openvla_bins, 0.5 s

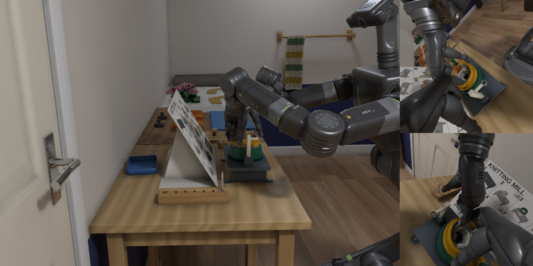R 161 10 1316, 6 98 17, -94 11 -32, 96, tips 15 -12 123, 24 105 124, 6 106 125, -10 40 66, -22 39 60. L 133 31 1236, -1 100 10, -18 9 -98, 72, tips 15 12 123, 16 -106 123, 6 -43 74, -10 -40 66, -22 -39 59. Base. Camera 498, -2 -96 -26

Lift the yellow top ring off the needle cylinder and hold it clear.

128 128 129 128 128 128 255 128 128 128 128 128 128 128 128 128 128 128 128 128 128 128 128 128 128 128 128 128 148 128 128 128 128 136 130 128 128 128 128 128 128 128 128 128 128 128 128
